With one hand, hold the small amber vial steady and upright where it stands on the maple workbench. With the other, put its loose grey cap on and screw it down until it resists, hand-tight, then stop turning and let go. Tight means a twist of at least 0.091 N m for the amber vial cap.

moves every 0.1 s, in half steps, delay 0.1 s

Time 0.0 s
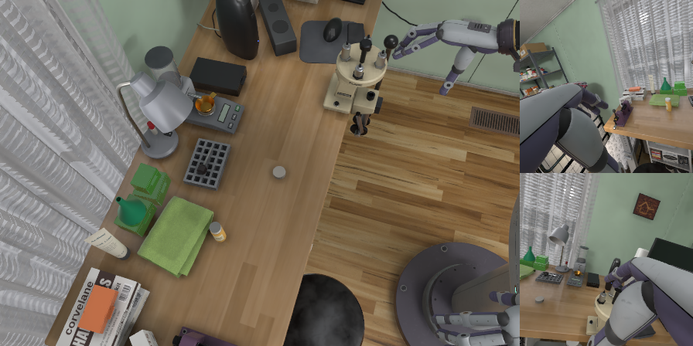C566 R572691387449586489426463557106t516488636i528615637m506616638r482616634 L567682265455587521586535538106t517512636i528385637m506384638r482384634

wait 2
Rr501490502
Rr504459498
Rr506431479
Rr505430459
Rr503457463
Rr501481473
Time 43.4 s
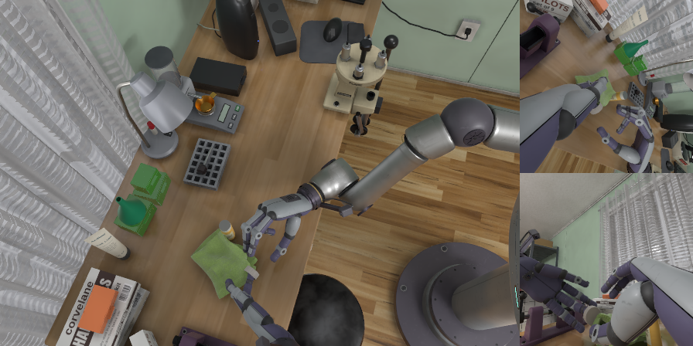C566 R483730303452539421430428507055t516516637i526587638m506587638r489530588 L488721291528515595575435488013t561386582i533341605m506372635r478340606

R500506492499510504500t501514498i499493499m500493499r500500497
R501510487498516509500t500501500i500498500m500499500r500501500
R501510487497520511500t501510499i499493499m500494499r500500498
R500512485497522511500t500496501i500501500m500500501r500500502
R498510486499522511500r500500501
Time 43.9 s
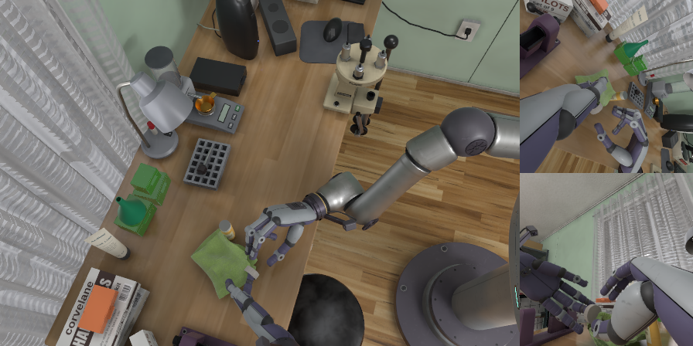C566 R482732301440533427437424517039t517525636i525580638m506581637r489531587 L488721291528515595575435488013t561386582i533341605m505372635r478340606

R497510488499522511500
R497508488499522511500m500501500
R496508485497520511500
R496508485496520509500
R491506484498514507500
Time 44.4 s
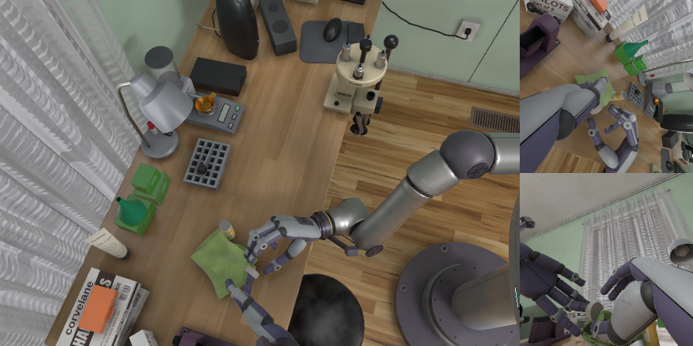C566 R481734298424525440450419530045t517521637i525583638m505583638r489531588 L488722291528515595575435488013t561386582i533341605m506372635r478340606

R489504484499508504500
R487504485
R490502488
R494502495
R498500499
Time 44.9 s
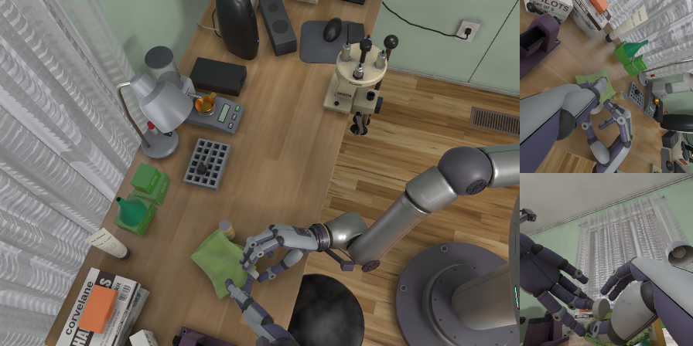C566 R478735295420522444454418534045t517521637i525583638m506583638r489531588 L488722291528515595575435488013t561386582i533341605m506372635r478340606

hold
R500500500
Rt500504500i500497500m500497500
R499500498501502502500t500506500i500495500m500495500
R499500498499502504500m500495500
R499500498499502502500t500505500i500495500m500495500
Rt500505500i500495500m500495500
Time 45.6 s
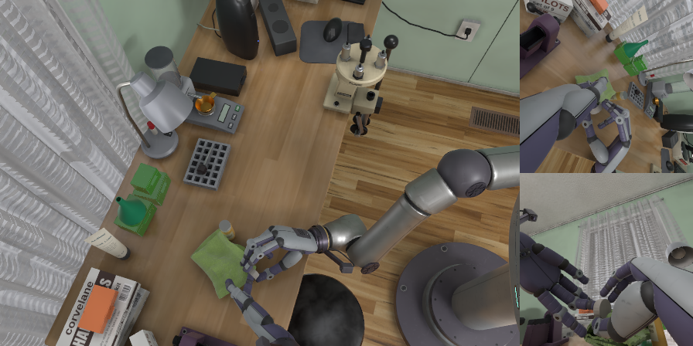C566 R478735294419521445455417534035t517526637i525578638m505578638r489531588 L488722291528515595575435488013t561386582i533341605m505372635r478340606

Ri500495500m500495500
Rt500505500i500495500m500495500
Rt500499500i500495500m500495500
Rt500504499i500499500m500499499
Rt500510497i500497499m500497498r500499496 Lm500501501
Rt501516496i500496499m500496498r500498495 Lm500502501
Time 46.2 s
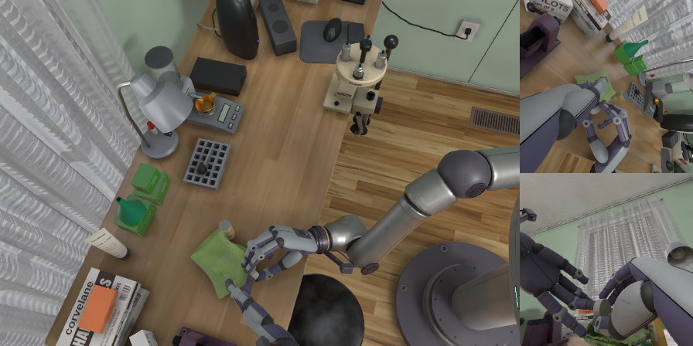C566 R478735294419521445455417535028t517528637i524572638m505572638r489531588 L488722291528515595575435488013t561386582i533341605m505372635r478340606

Ri500494498m500494498
Ri499493498m500493498r500499495
Rr500499495 Lm500502500
Rr500499495 L498502499
Rr500499495 L493502496
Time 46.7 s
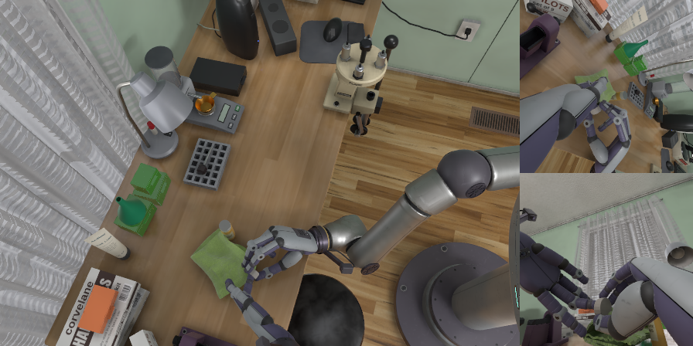C566 R478735294419521445455417535025t517531637i524573638m506573638r489529581 L488721291528515595575435488012t561386582i533341605m505373636r478340606

Rm500493497r500499495 L490500493
Rr500499495 L491500492
Rr500500495 L491500492
L491500492
L491500492
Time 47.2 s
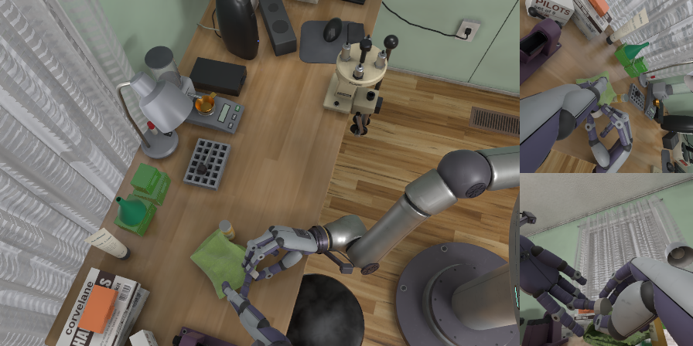C566 R478735294419521445455417535025t517531637i524573638m505572638r489527573 L486722289529515595575435488012t561386582i533341605m506374636r478340606

L491498492
L491500492
L496498493
hold
hold
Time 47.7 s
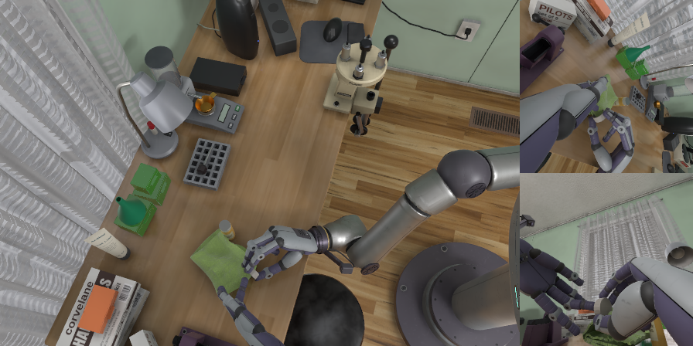C566 R478735294419521445455417535025t517531637i524573638m505572638r489528572 L484721287528515595575435488012t561386582i533341605m506374636r478340606

hold
Lm500492498
Lm500491497
Lm500491497
Lm500491496
Lm500491496
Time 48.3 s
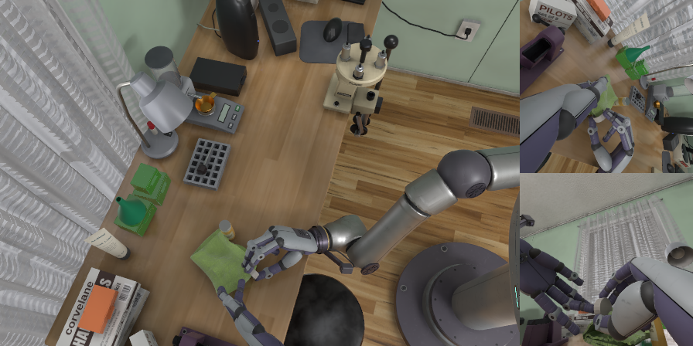C566 R478735294419521445455417535025t517531637i524573638m506572638r489528572 L484721287528515595575435488016t561386582i533341605m505365633r478340606

Lm500491496
Lm500492495
Lm500492495
Lm500492495
hold
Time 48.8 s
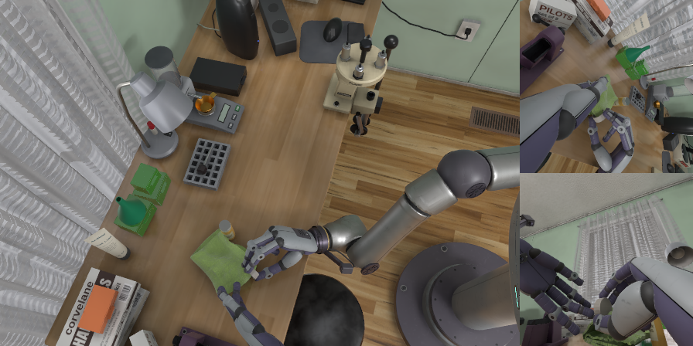C566 R478735294419521445455417535025t517531637i524573638m506572638r489528572 L484721287528515595575435488023t561386582i533341605m505352626r478340606

Lm500496497
Lm500496498
L499500502
L493490506499498504500
L485482515496496509500m500497499
L481484528492494517500m500497498
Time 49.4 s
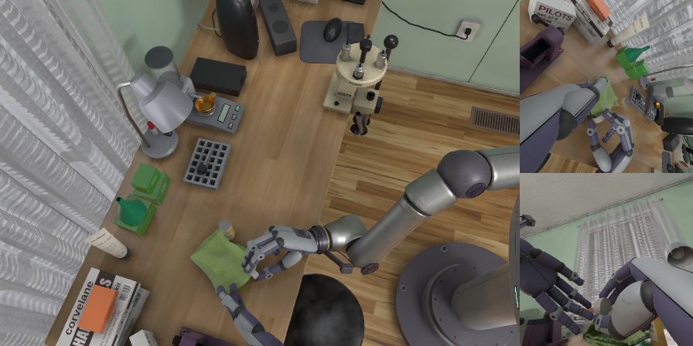C566 R478735294419521445455417535025t517531637i524573638m505572638r489528572 L483721288528516595576436488027t561386582i533341605m506345622r478340606

L479496542490492522500m500497498
L483508549489490526500m500496497
L485520548488490524500m500497498
L490524538491492519500
L495524526493496512500m500498498
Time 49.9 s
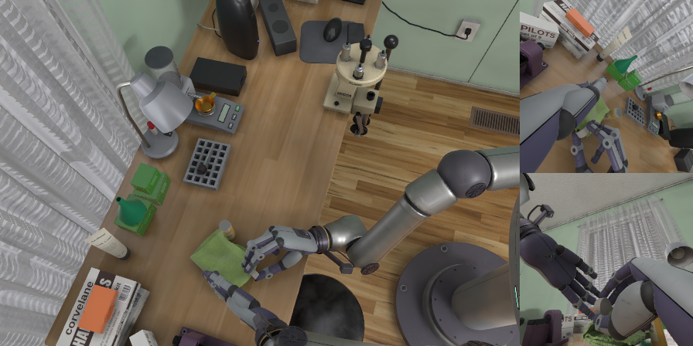C566 R478735294419521445455417535025t517531637i524573638m506572638r489528572 L478721298517528594587452499029t561386582i533341605m506339619r478340606

L497514511m500498498
hold
L500500500500498500500
Lm500499500
hold
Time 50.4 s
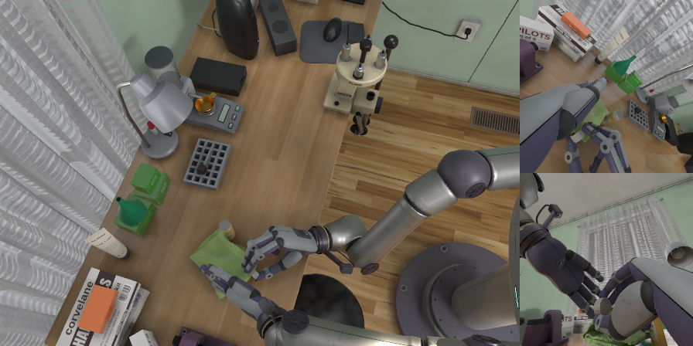C566 R478735294419521445455417535025t517531637i524573638m506572638r489528572 L477725302513532594590457502030t561386582i533341605m506337617r478340606

Lm500499500
L501506502m500498498
L501510502m500497497
L501512502
L500510500
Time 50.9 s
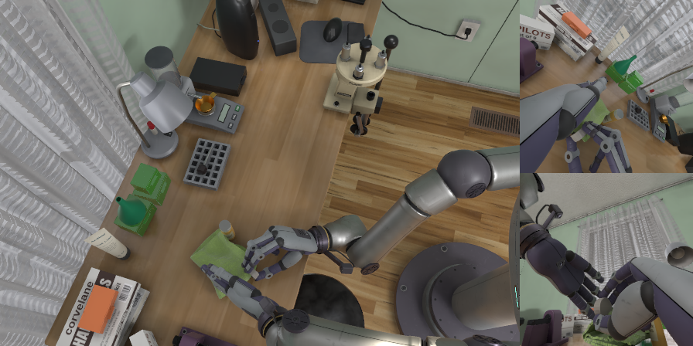C566 R478735294419521445455417535025t517531637i524573638m506572638r489528572 L477726302513532594590457502031t561386582i533341605m505335615r478340606

L498512501m500499499
L498512501m500499499
L501512502
L501510502m500499499
L501512502m500499499
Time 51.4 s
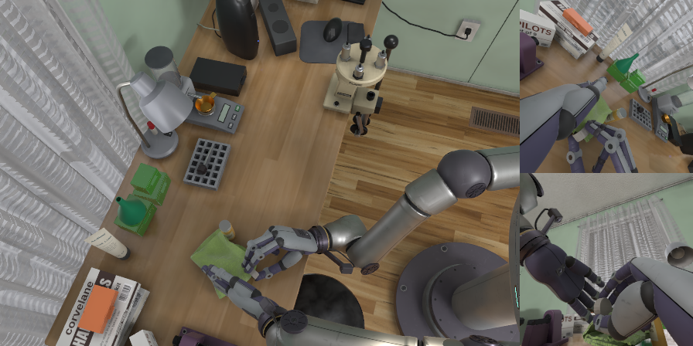C566 R478735294419521445455417535025t517531637i524573638m506572638r489528572 L477729302513532594590457502032t561386582i533341605m506333613r478340606

L500512500m500499499
L500512500m500499499
L501512502m500499499
L501512502m500499499
L501512502m500499499
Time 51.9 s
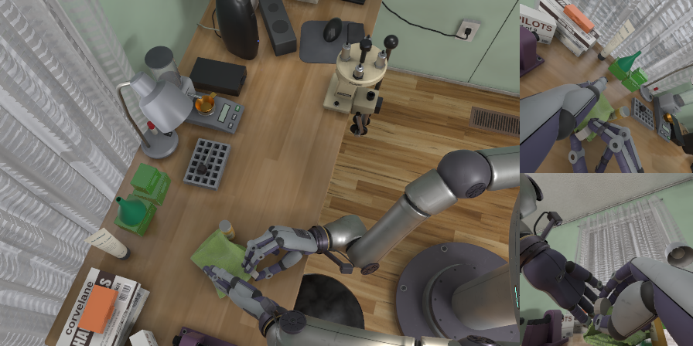C566 R478735294419521445455417535025t517531637i524573638m506572638r489528572 L477732303513532594590457502033t561386582i533341605m505331612r478340606

Lm500499499
R500500500 L500498500
hold
L500498500
hold
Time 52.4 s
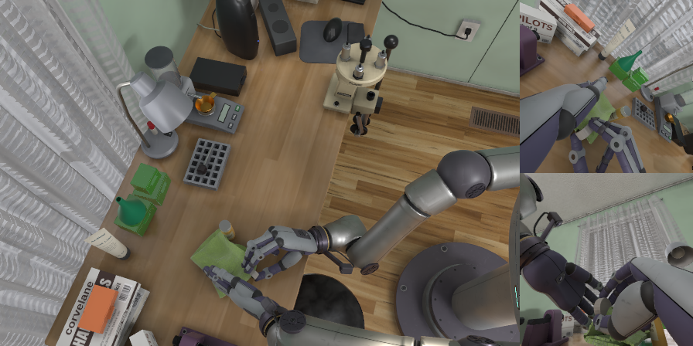C566 R478735294419521445455417535025t517531637i524573638m506572638r489528572 L477732303513532594590457502034t561386582i533341605m505330611r478340607

hold
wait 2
R505496503
R507494504
R509494504
R509494504
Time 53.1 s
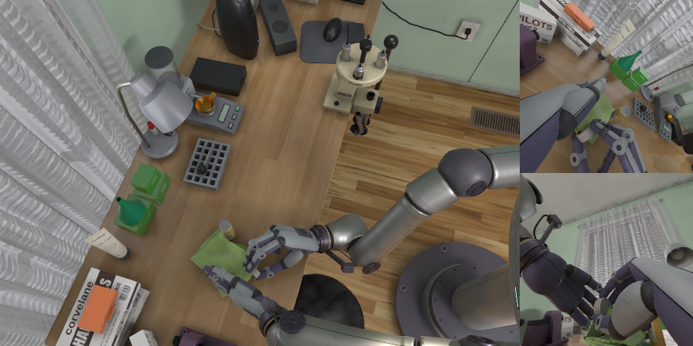C566 R479734295419521445455417535025t517531637i524573638m506572638r489528572 L477732303513532594590457502034t561386582i533341605m505330611r478340607

R509492504
R507492504
R507494504
R507496504
R507494504
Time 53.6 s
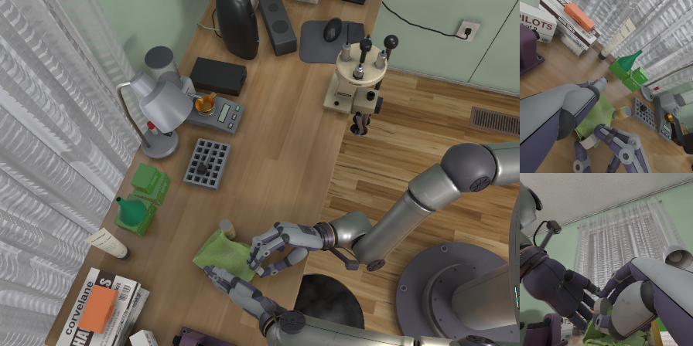C566 R481732296419521445455417535025t517531637i524573638m506572638r489528572 L477732303513532594590457502034t561386582i533341605m506330611r478340606

R509494504
R509494504
R507496502
hold
hold
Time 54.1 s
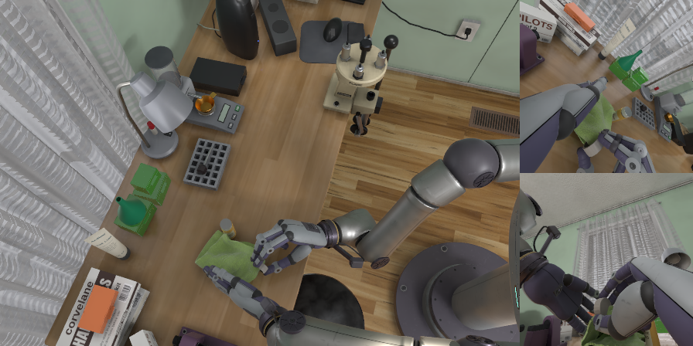C566 R483731297419521445455417535025t517531637i524573638m505572638r489528572 L477732303513532594590457502034t561386582i533341605m506330611r478340606

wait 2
R499500496501500496500 L496494495
R498500492504500491500 L492488488500502500500
R497500490505500490500 L491482482
R497504490505500488500 L492476479501502498500
R497506490505500488500 L496468480501504498500
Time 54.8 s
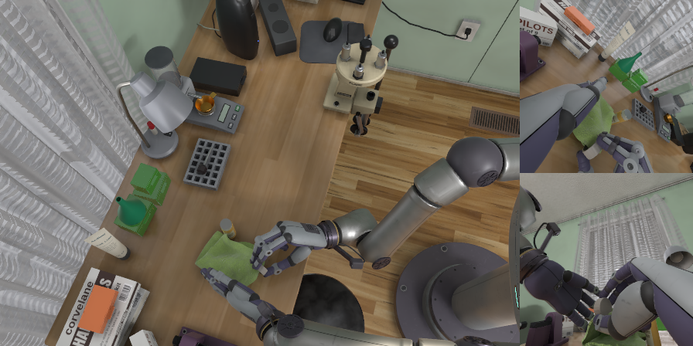C566 R483731295420526446451419533025t517531637i524573638m505572638r489528572 L476730300514532594590456501034t561386582i533341605m506330611r478340606

R498506492505500488500 L499466482
R496508495505500488500 L502466487499504498500
R498508492505500488500 L507466490501504498500
R498510494505500488500 L515468494501506498500
R498510494505500488500 L519468494501506496500
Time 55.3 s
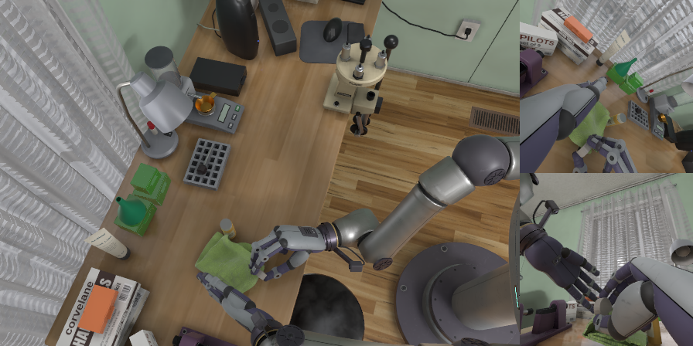C566 R482734293424537447443424530025t517531637i524573638m506572638r489528572 L476721296517531594589454498034t561386582i533341605m506330611r478340606

R499512496505500488500 L525476501501506496500
R499512498505500488500 L529488506499506498500
R500512500505500488500 L530504510499506498500
R499512498505500490500 L524518512501506496500
R500514500504500491500 L515522508
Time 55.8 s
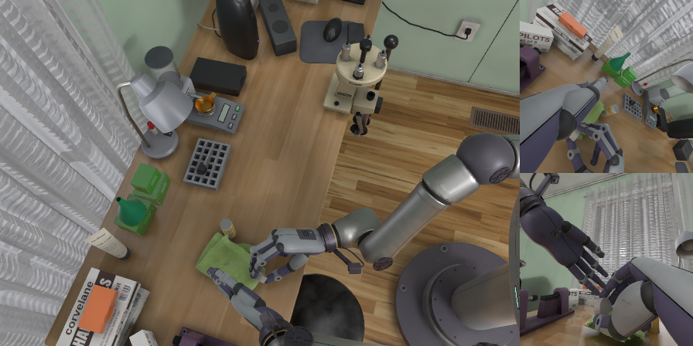C566 R482738292428547449434429526025t517531637i524573638m506572638r489528572 L483717297523530592587452494034t561386582i533341605m505330611r478340606

R501512502504500493500 L508520506
R500506500503500495500 L505510503
hold
hold
hold
